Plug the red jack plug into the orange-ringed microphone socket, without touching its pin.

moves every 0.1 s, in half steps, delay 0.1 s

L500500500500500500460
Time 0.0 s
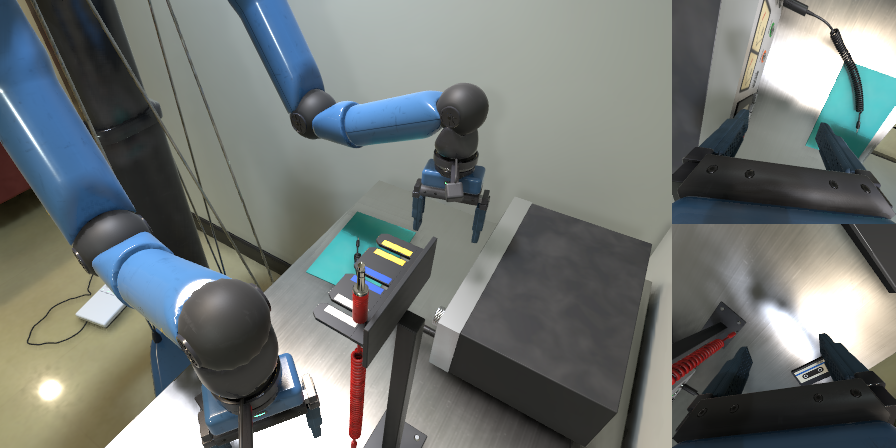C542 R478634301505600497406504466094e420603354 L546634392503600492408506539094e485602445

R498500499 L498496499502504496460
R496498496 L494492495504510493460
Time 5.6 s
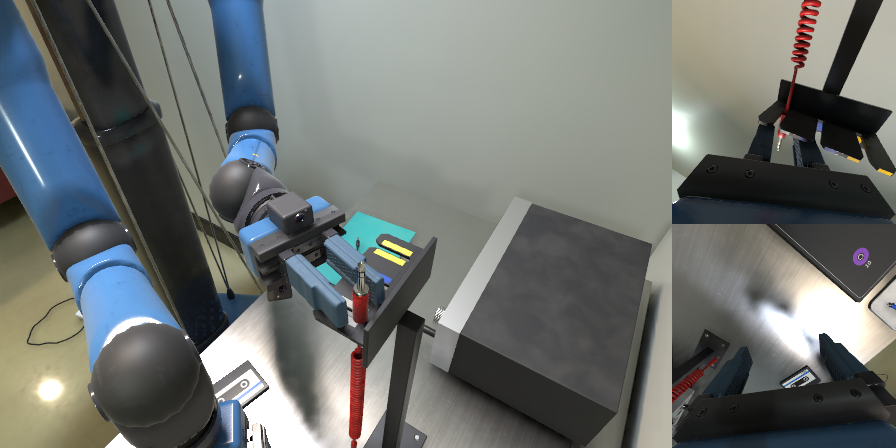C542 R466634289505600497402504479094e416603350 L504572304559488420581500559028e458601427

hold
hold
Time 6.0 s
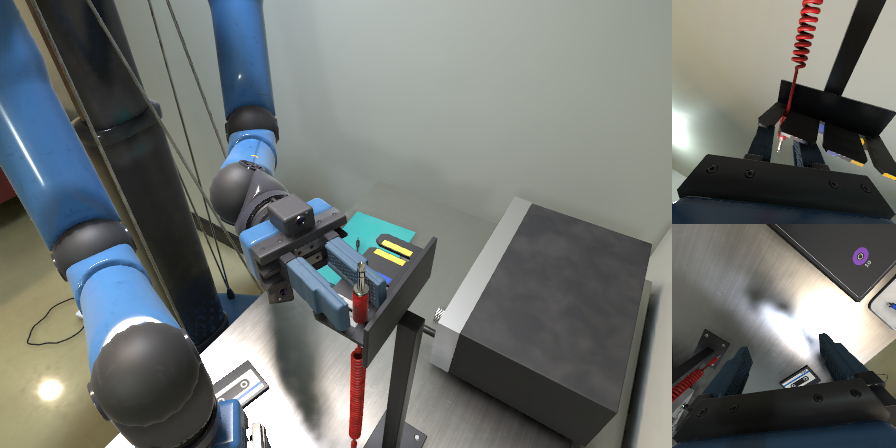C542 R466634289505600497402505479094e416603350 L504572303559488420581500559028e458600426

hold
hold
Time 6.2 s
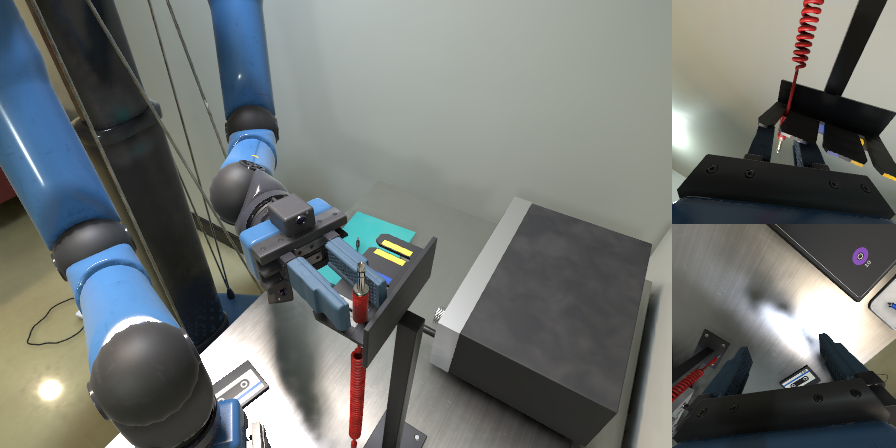C542 R466634289505600497402505479094e416603350 L505572304559488420580500559021e458600426

hold
L500502500
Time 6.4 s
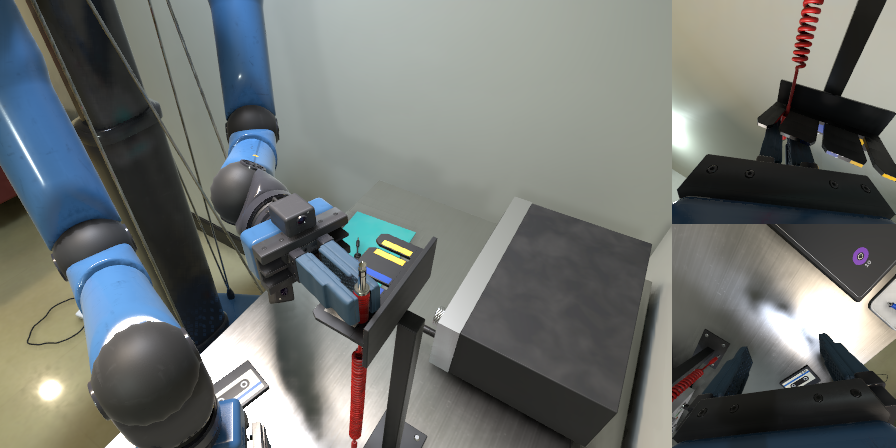C542 R466634289505600497402505479094e416603350 L505572303559488420581500559011e458600426

hold
hold
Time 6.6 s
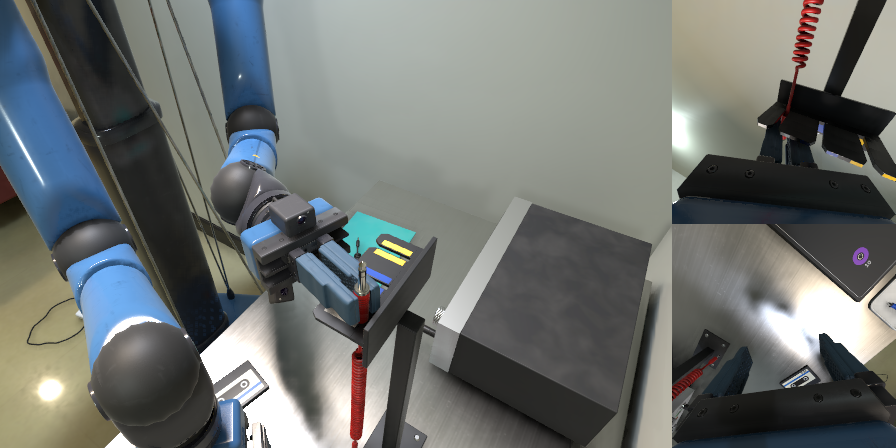C542 R466634289505600497402505479094e416603350 L505572303559488420581500559011e458600426

hold
hold
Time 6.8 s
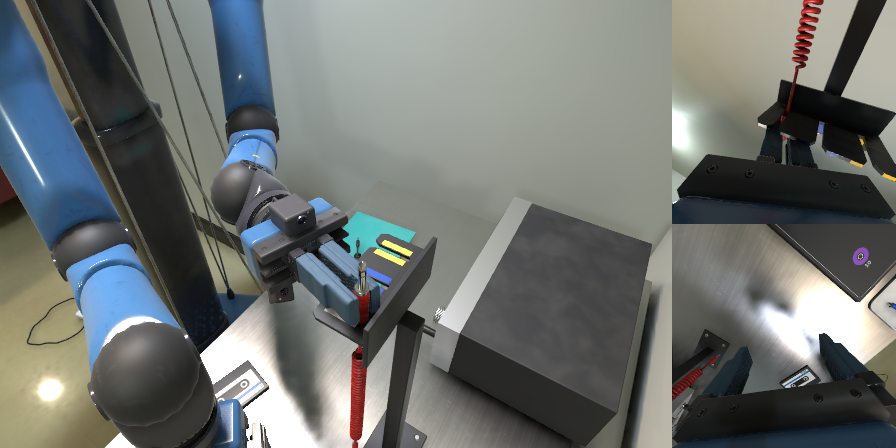C542 R466634289505600497402505479094e416603350 L505572303559488420581500559011e458600426

L497496501
L494492504
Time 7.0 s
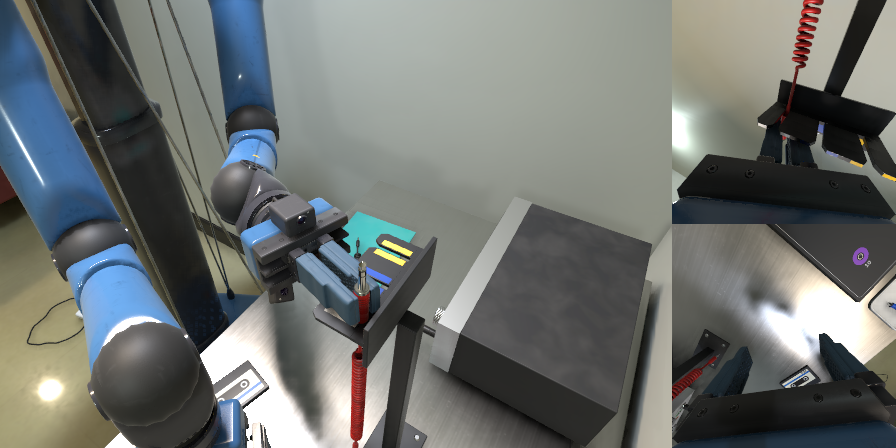C542 R466634289505600497402505479094e416603350 L505572304559488420581500559011e458600426

L484488510
L473486518
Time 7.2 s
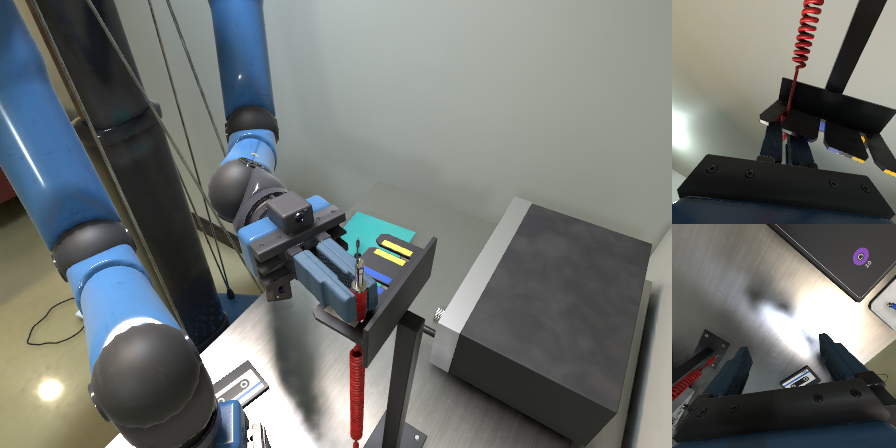C542 R466634289505600497402504479094e416603350 L504571304559489420581500559011e458601426

L465486525
L460492532
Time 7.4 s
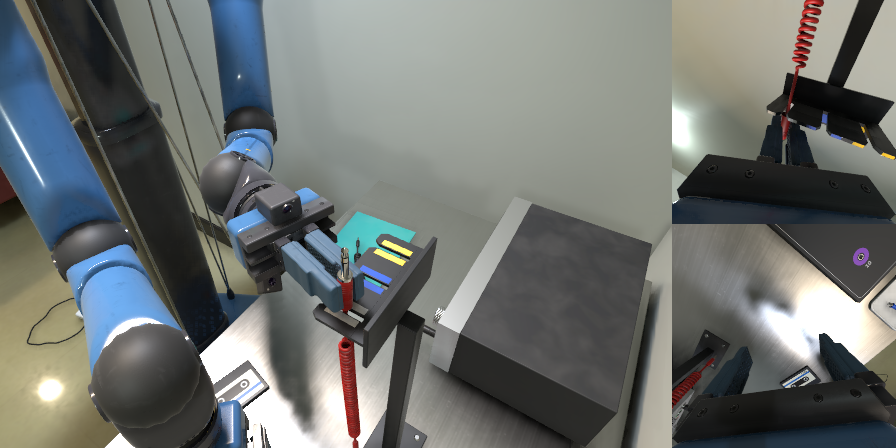C542 R466634289505600497402504479094e416603350 L500569306559489420581500559011e456602428

L458510544506498505500
L465528554513494513500
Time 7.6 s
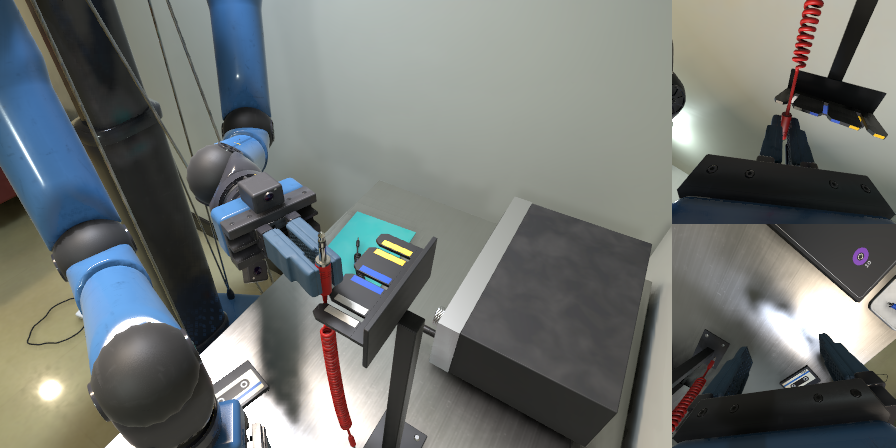C542 R466634289505600497402505479094e416603350 L496569310559490420580500559011e455603431

L481548562517492520500
L500564569521490521500
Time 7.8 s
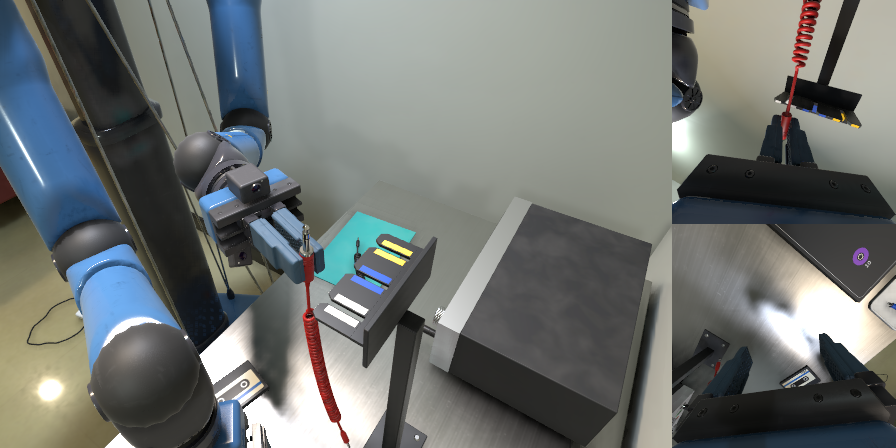C542 R466634289505600497402505479094e416603350 L492573317561498421579502561011e453605435

L513574569524490523500
L521578566523490525500
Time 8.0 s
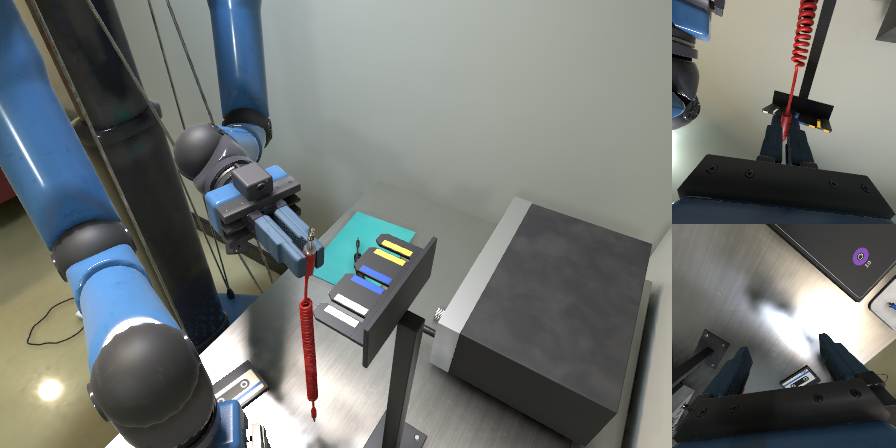C542 R466634289505600497402505479094e416603350 L492581324564510424577503564011e452608441

L529578563523490525500
L531578560523490525500
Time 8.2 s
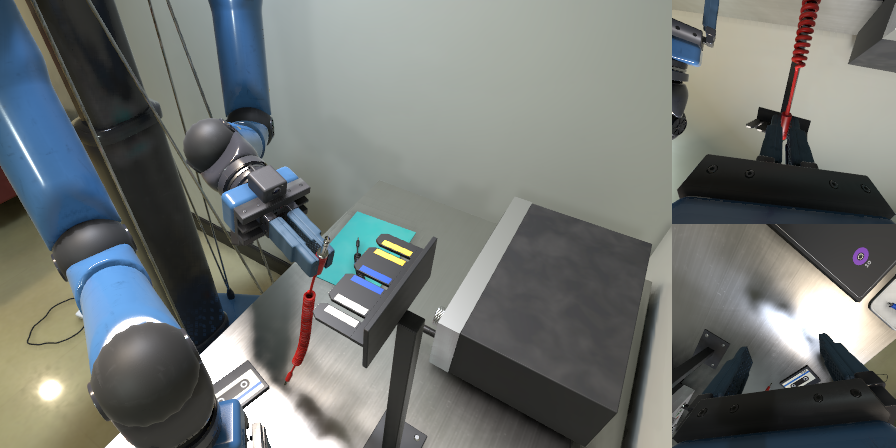C542 R466634289505600497402505479094e416603350 L495590332565523427574504567011e452609446

L534578557524488523500
L535578555524488523500
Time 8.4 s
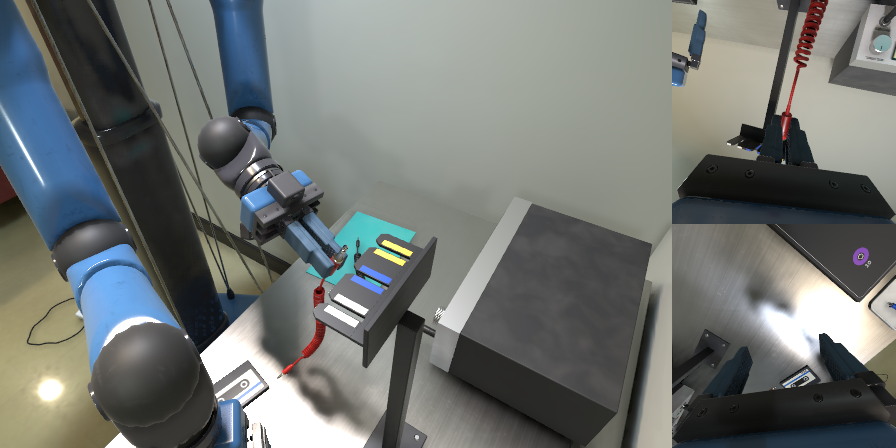C542 R466634289505600497402505479094e416603350 L499598338565535432571505570011e453611449

L538578554523490525500
L541578553523490525500
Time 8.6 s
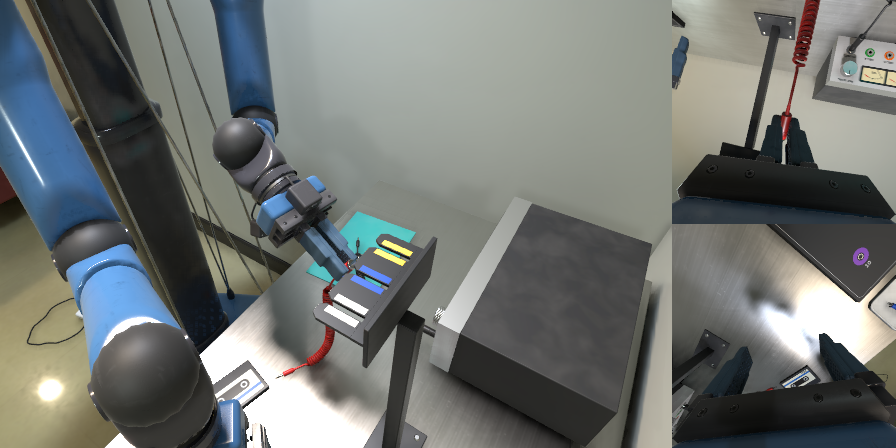C542 R466634289505600497402505479094e416603350 L503607344564546439567504574011e453611452

L543578553523490525500
L542574550524490523500
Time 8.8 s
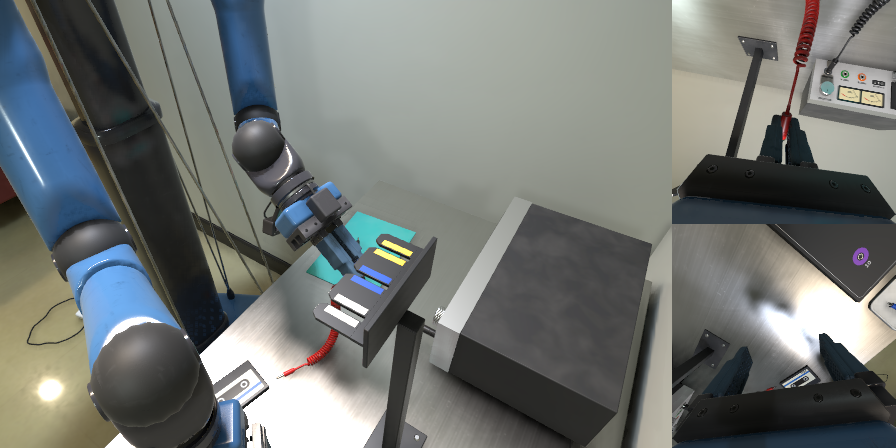C542 R466634289505600497402505479094e416603350 L507616350561558446564504577011e454612454

L541566544521492521500
L536558536518492518500
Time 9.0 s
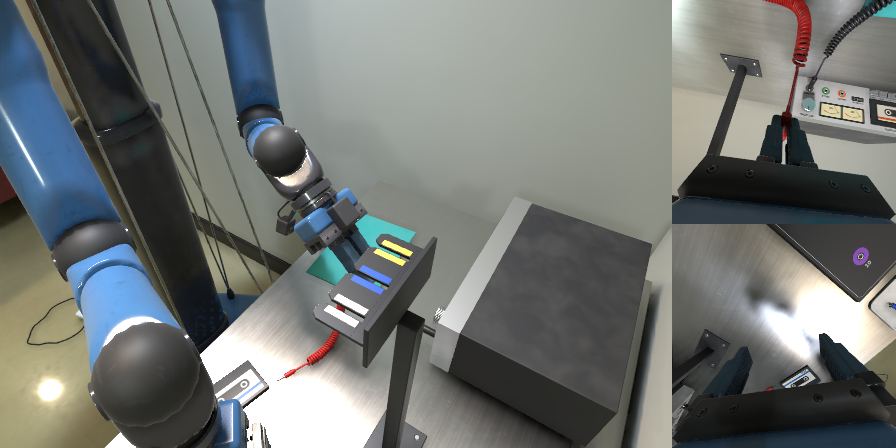C542 R466634289505600497402505479094e416603350 L512624355557567453561503579011e456612455

L531546528515494514500
L525534521512496512500
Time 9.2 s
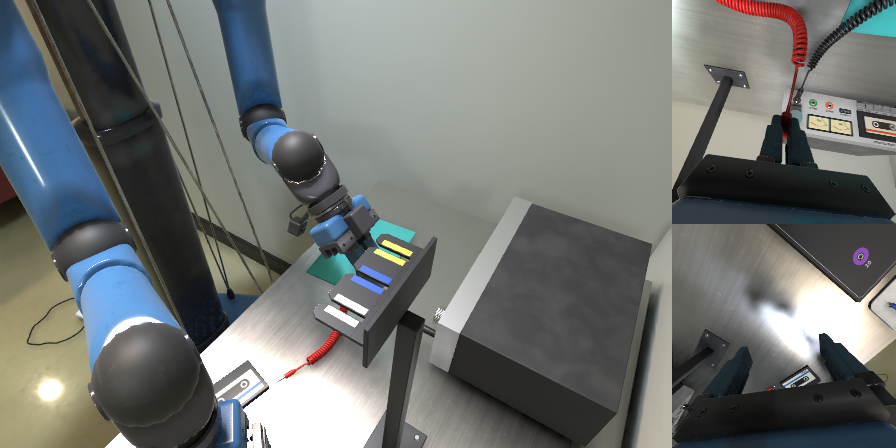C542 R466634289505600497402505479094e416603350 L516630359554574459559502581011e457612454

L517526515509496509500
L513518511506496505500
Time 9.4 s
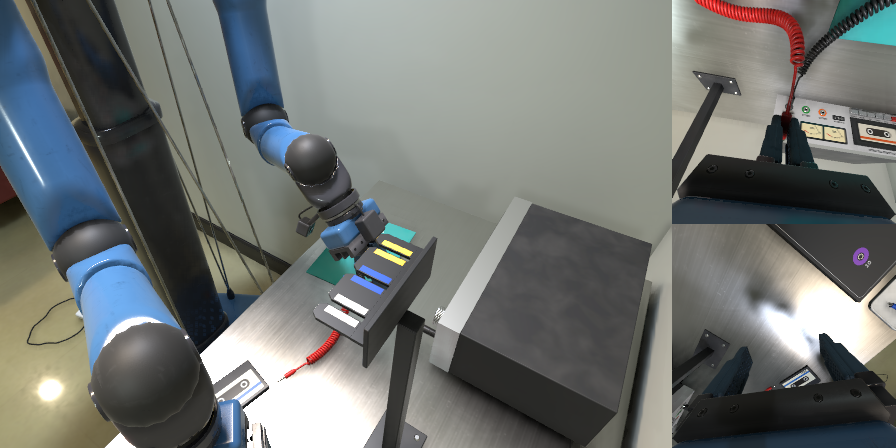C542 R466634289505600497402505479094e416603350 L519634361551578463558501582011e458611453

L506508505
L503504504502500501500
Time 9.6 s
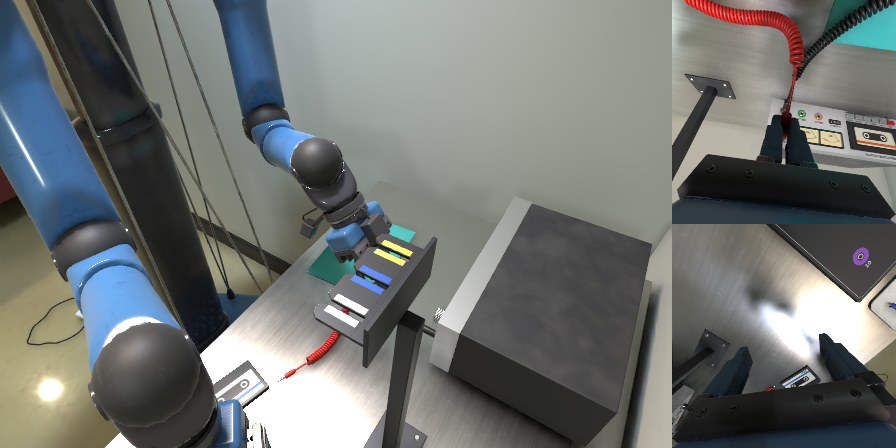C542 R466634289505600497402504479094e416603350 L520636362550579465557500582011e459611453

L503502504502500501500
L502500501
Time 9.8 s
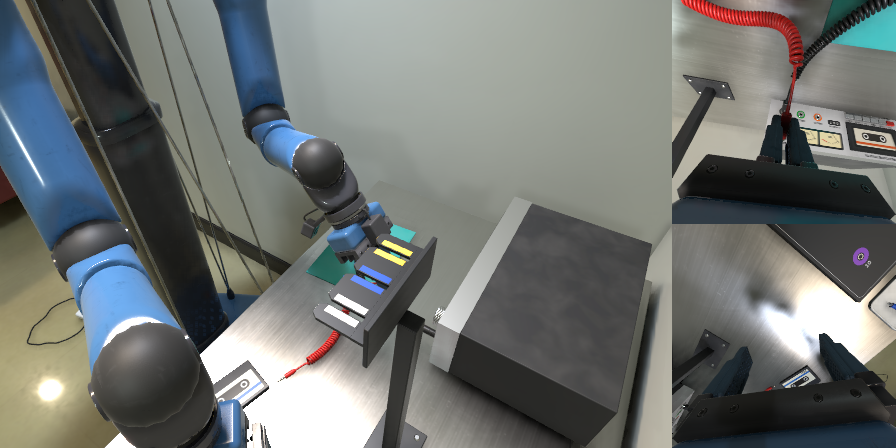C542 R466634289505600497402504479094e416603350 L520636362550579466557500582011e459611453

hold
hold
hold
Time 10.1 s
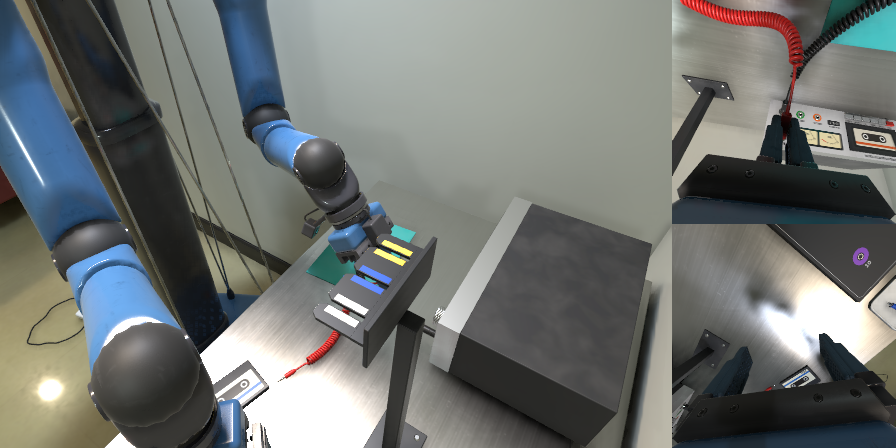C542 R466634289505600497402504479094e416603350 L520636362550580466557500582011e459611453

L506510510504500506500
L514522520508500515500
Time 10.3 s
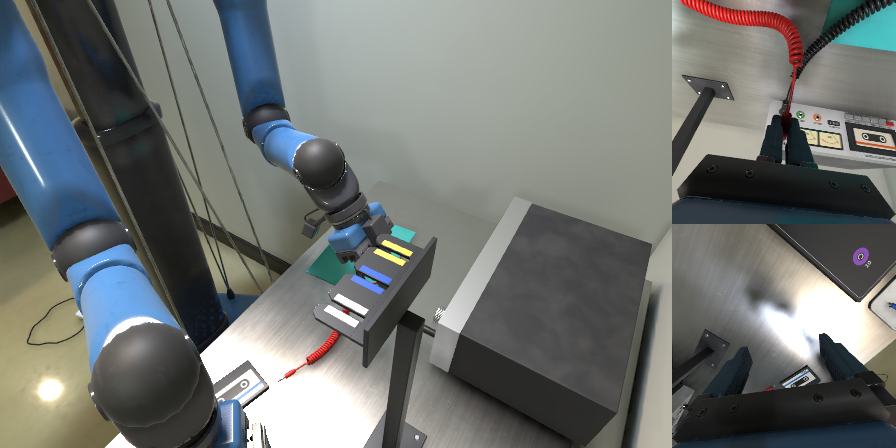C542 R466634289505600497402504479094e416603350 L520636362549580466557500582011e459611453

L521534530514500522500
L527540536518500527500
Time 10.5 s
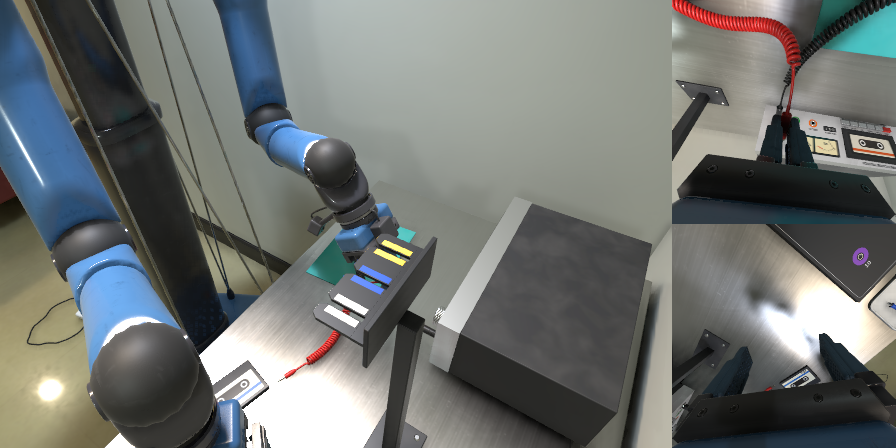C542 R466634289505600497402505479094e416603350 L522639365544585469557501582011e461611452

L532544538520498528500
L535542537522498528500
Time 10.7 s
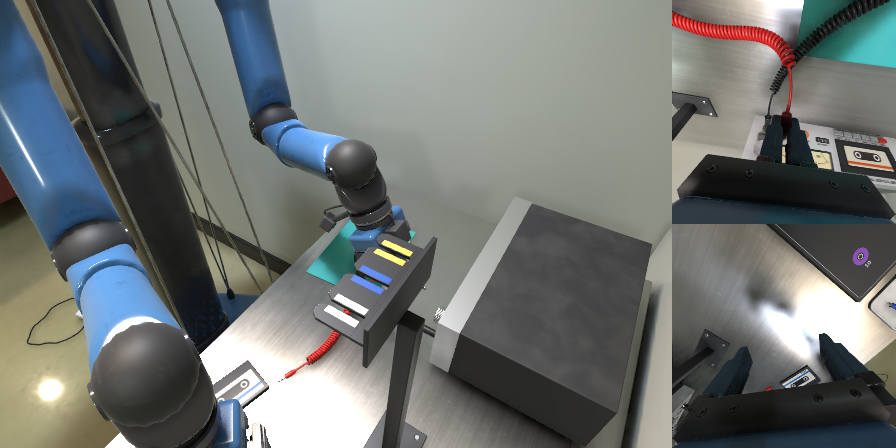C542 R466634289505600497402505479094e416603350 L525643368537589474557501582011e464610450

L535540533520500528500
L538536528518500527500
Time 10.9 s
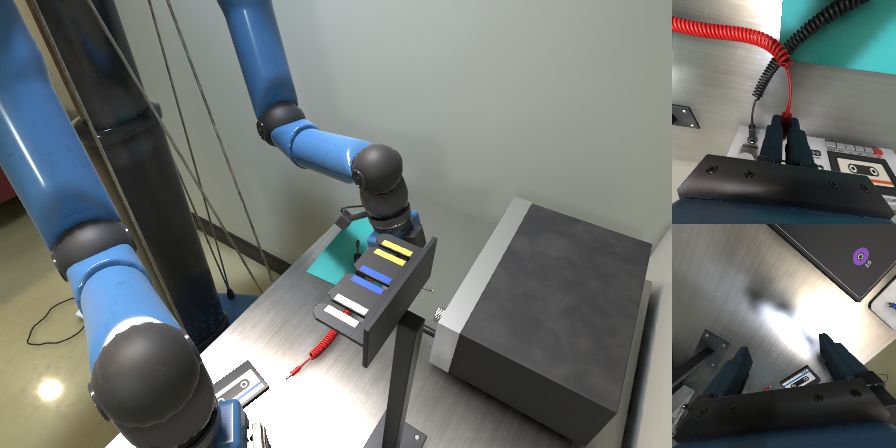C542 R466634289505600497402505479094e416603350 L530649373524596483556500583011e468608448

L536528518515500523500
L532518507512500517500
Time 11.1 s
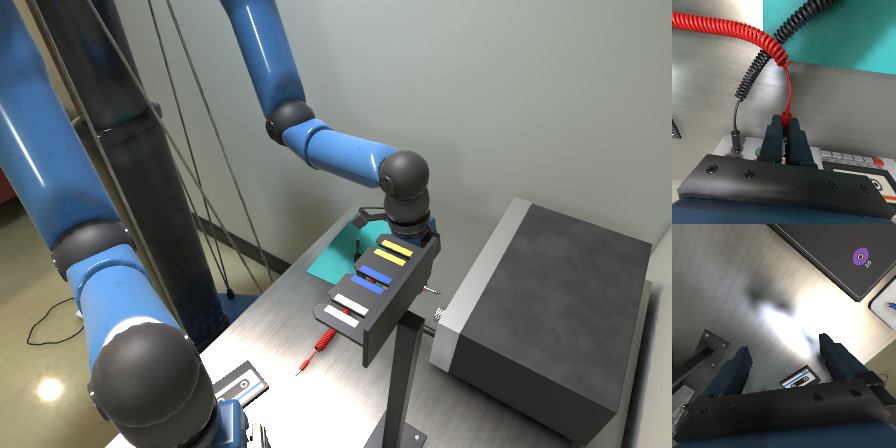C542 R466634289505600497402505479094e416603350 L534653376515598490556500583011e473606444

L525510499506500510500
L519502494504500504500
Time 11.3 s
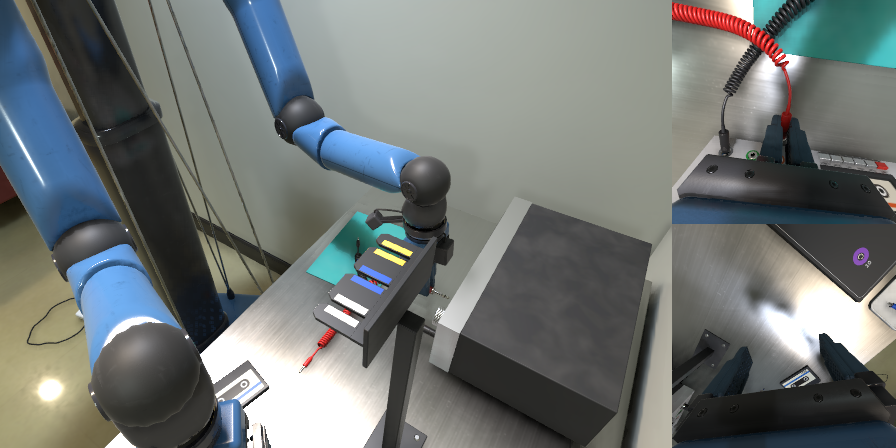C542 R466634289505600497402504479094e416603350 L537655376509599494556500583011e478603441

L515498492502500501500
L512498493
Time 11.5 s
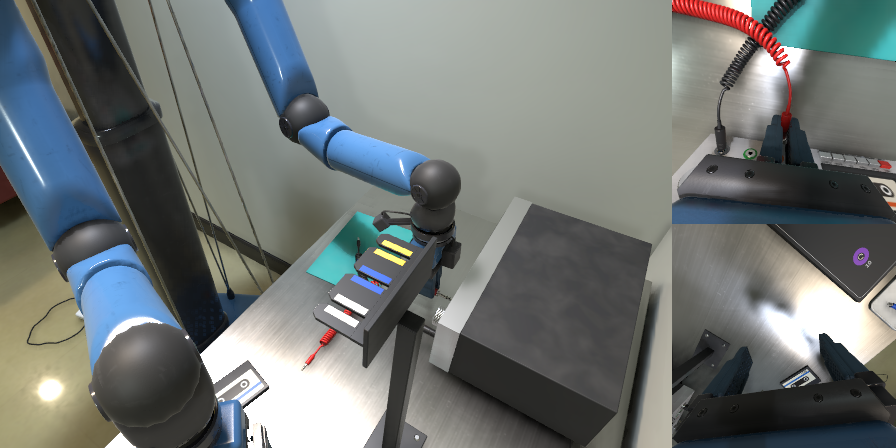C542 R466634289505600497402504479094e416603350 L539655375508600495556500583011e481601438

L512500493
L512500493
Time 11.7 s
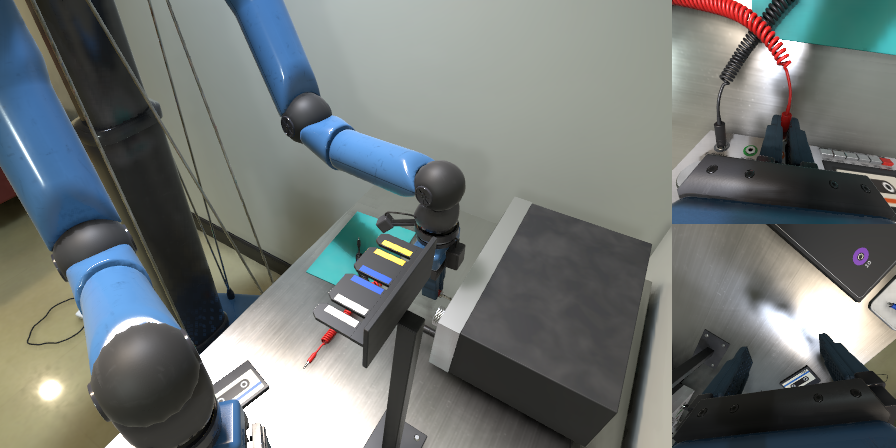C542 R466634289505600497402505479094e416603350 L540655375508600495556500583011e482600437

L507498495
hold
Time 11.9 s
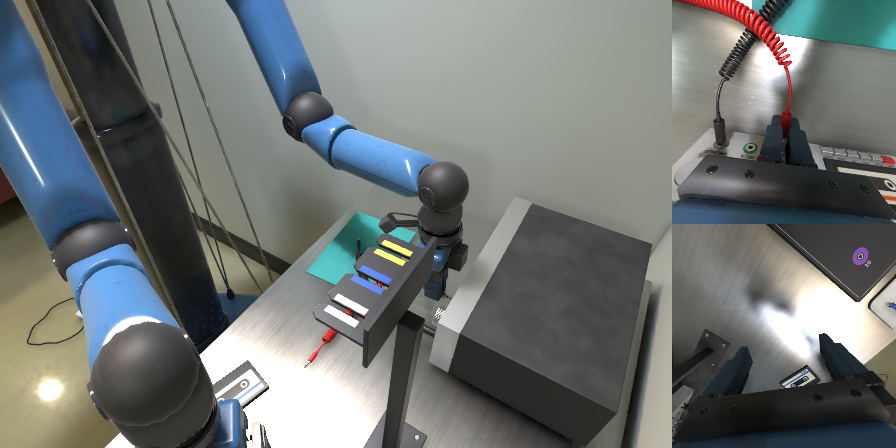C542 R466634289505600497402505479094e416603350 L542655374508600495556500583011e483599436

hold
hold
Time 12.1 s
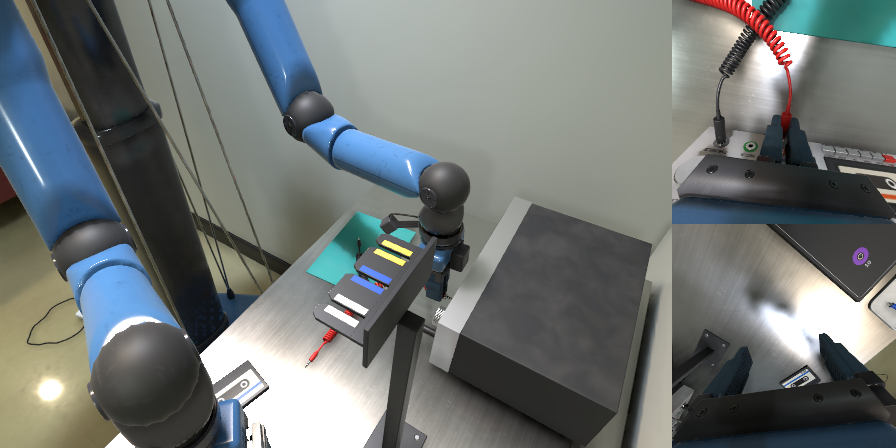C542 R466634289505600497402504479094e416603350 L542655374508600495556500583011e484599436

hold
hold
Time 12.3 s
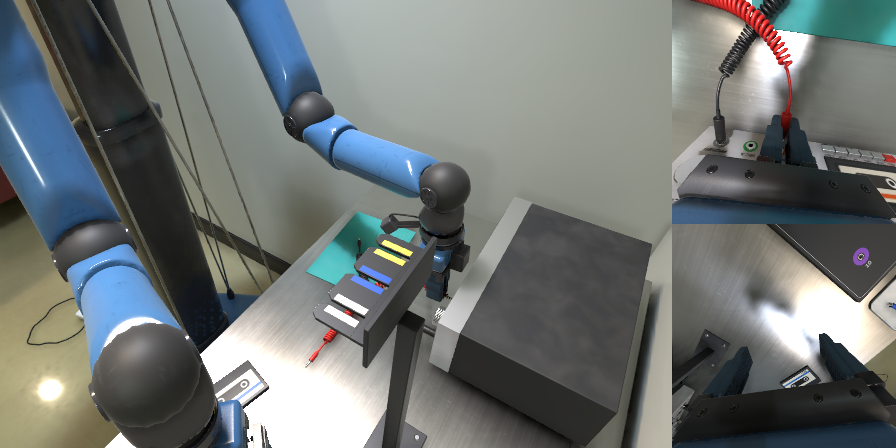C542 R466634289505600497402504479094e416603350 L542655374508600495556500583011e484599436

hold
L500500500
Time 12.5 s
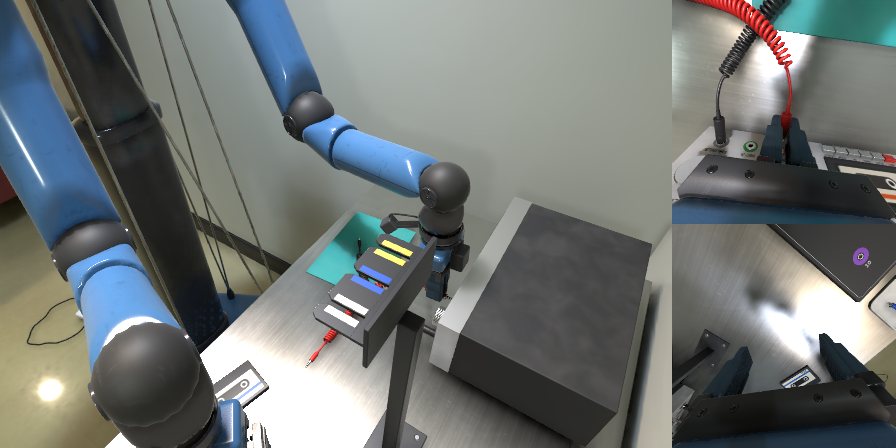C542 R466634289505600497402504479094e416603350 L542655374508600495556500583011e484599436

L504500497
L507500495
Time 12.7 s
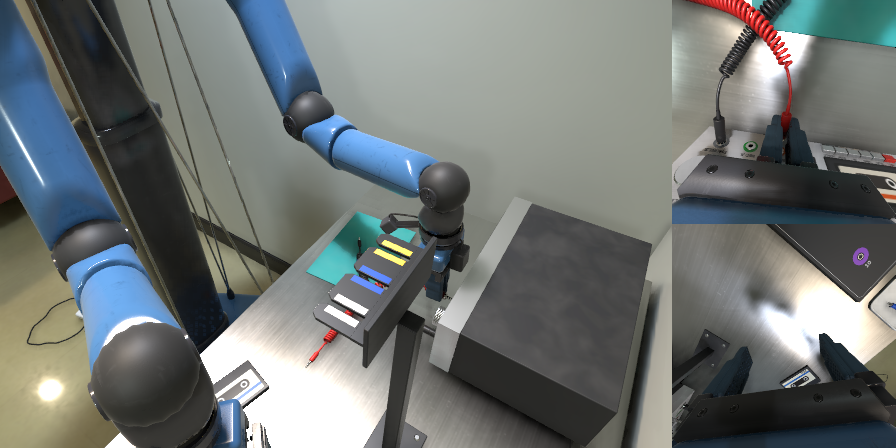C542 R466634289505600497402505479094e416603350 L542655374508600495556500583011e484599436

L510500494
L510500494
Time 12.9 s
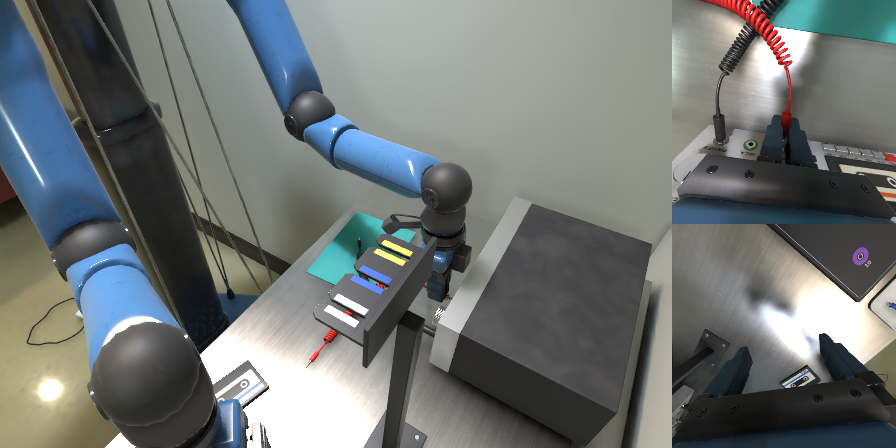C542 R466634289505600497402505479094e416603350 L543655373508600495556500583011e484598436

L511500492
L513500491
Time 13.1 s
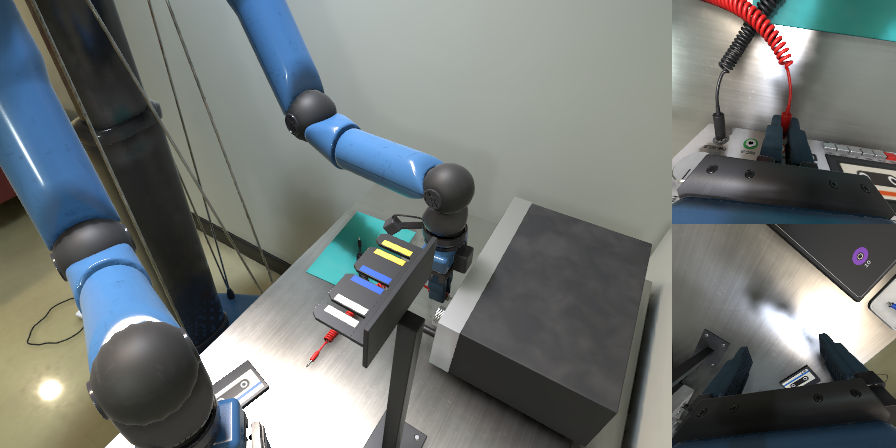C542 R466634289505600497402505479094e416603350 L543655373508600495556500583011e485598435

L513500491
L512500493
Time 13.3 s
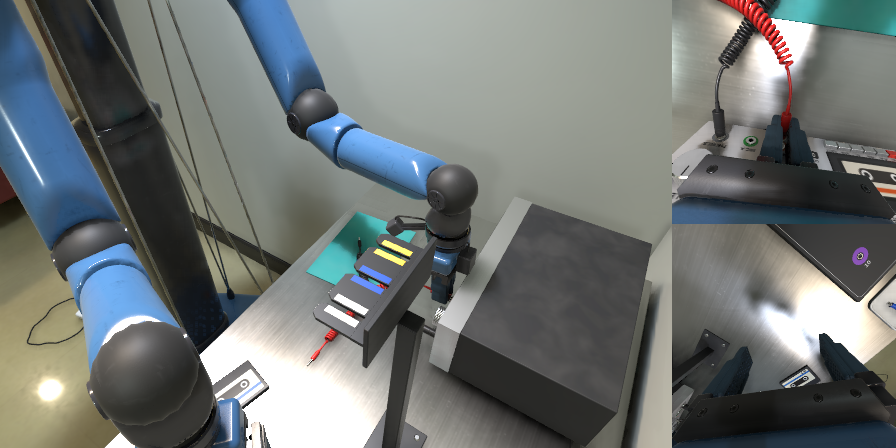C542 R466634289505600497402505479094e416603350 L544655372508600495556500583011e486597434

L513502491
R503502499 L517502488
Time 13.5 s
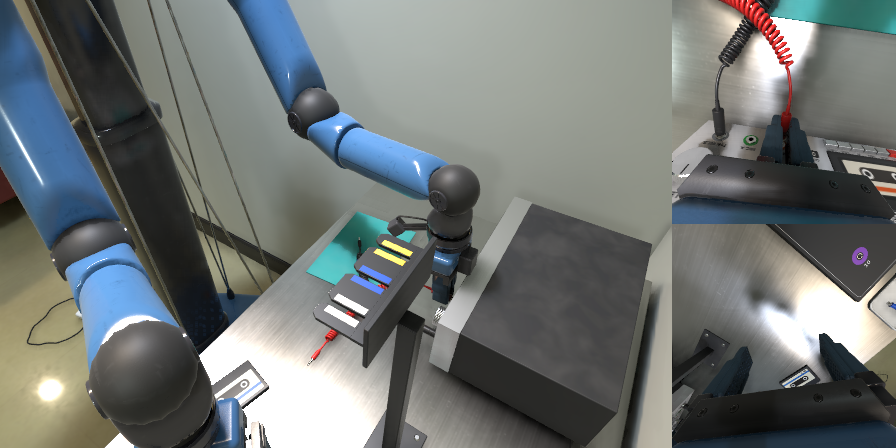C542 R465634290505600496402505479094e416603350 L545655372507600495556500583011e486596434

L520502487
L523502485
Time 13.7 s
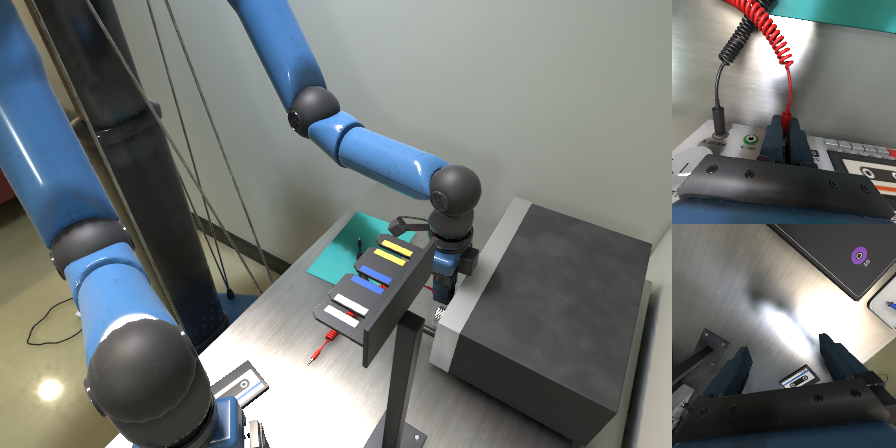C542 R465634290506600496402505479094e416603350 L545655372507600495556500583011e487595433

L520502486
L517502488
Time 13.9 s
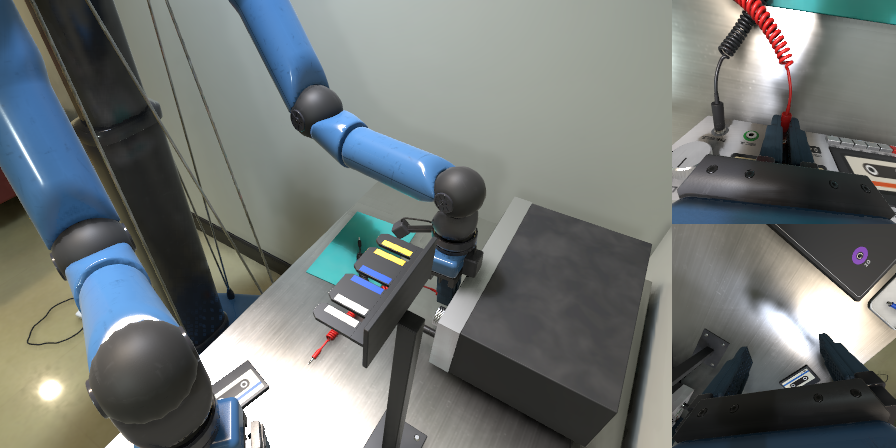C542 R465634290505600496402505479094e416603350 L547655370507600495556500583011e488594432

hold
hold
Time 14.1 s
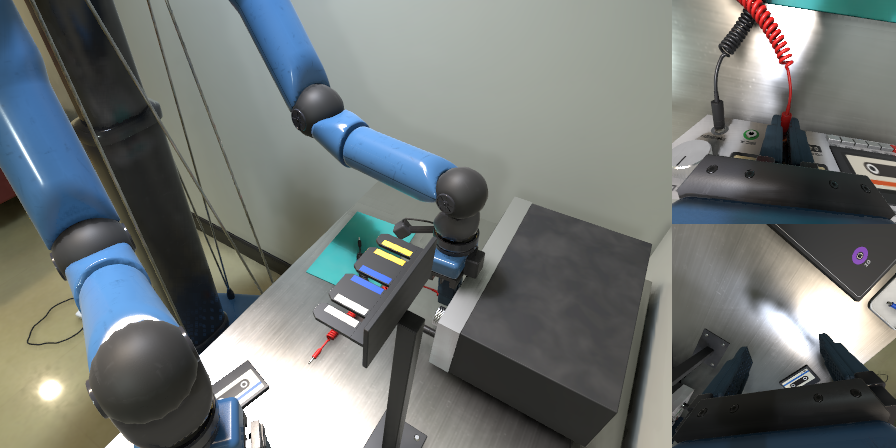C542 R465634290506600496402505479094e416603350 L547655370507600495556500583011e489594431

L510502494
L506502496
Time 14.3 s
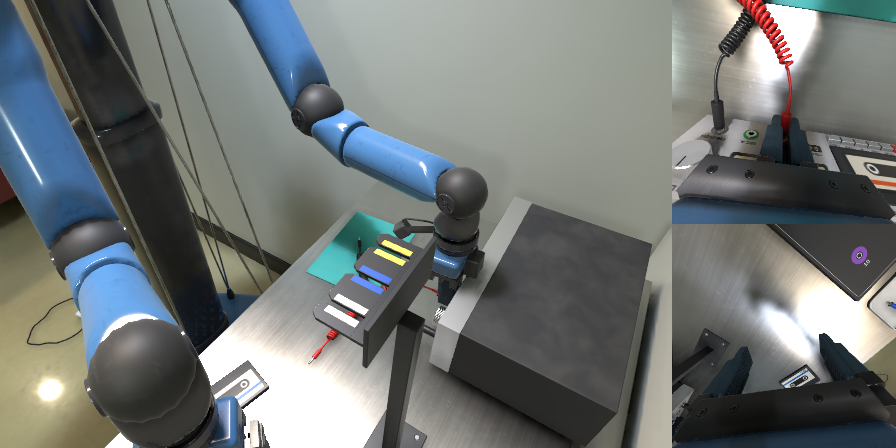C542 R465634290506600496402505479094e416603350 L547655370507600495556500583011e489594431

L501500498
L497500501
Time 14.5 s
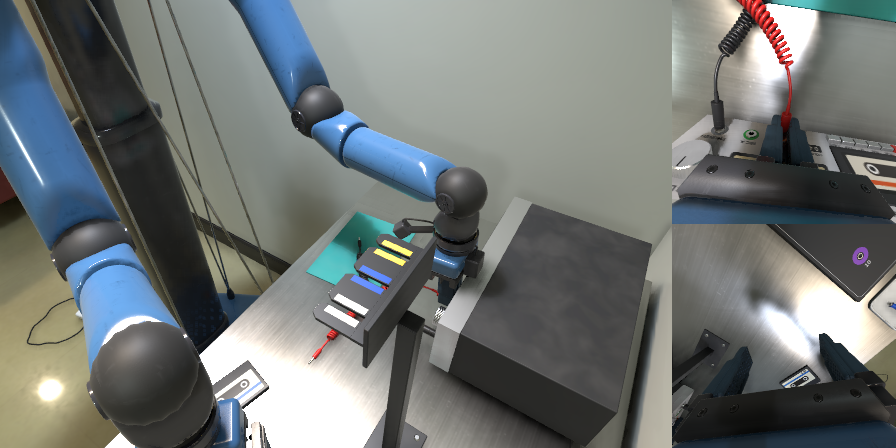C542 R466634289505600497402505479094e416603350 L547655370507600495556500583011e488594432

L496500503
L495500502
